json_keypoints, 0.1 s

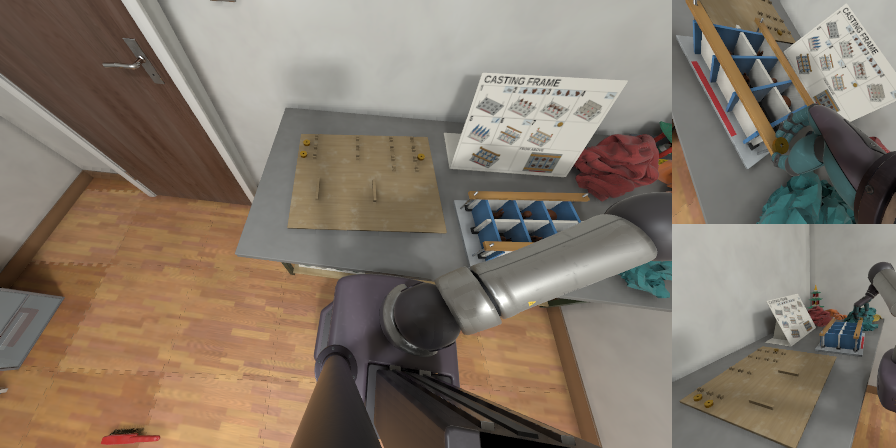R 316 -545 118, -1 -1 -100, 79 61 -1, 22, tips 15 27 125, 24 65 126, 6 65 126, -10 40 66, -21 40 60. Base. Camera 3 159 671, 44 7 -90, 14 -99 0
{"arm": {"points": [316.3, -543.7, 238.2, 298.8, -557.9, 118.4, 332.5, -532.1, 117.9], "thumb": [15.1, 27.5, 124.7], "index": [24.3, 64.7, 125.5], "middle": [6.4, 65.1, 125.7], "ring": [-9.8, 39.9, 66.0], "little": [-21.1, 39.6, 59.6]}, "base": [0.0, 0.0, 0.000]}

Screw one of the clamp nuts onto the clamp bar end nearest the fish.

{"arm": {"points": [314.5, -543.7, 238.4, 304.7, -553.1, 118.4, 324.6, -535.1, 118.4], "thumb": [15.1, 32.9, 123.2], "index": [23.3, 62.9, 124.5], "middle": [6.4, 62.7, 124.2], "ring": [-9.9, 40.3, 64.9], "little": [-21.7, 39.6, 58.9]}, "base": [0.0, -0.1, 0.000]}
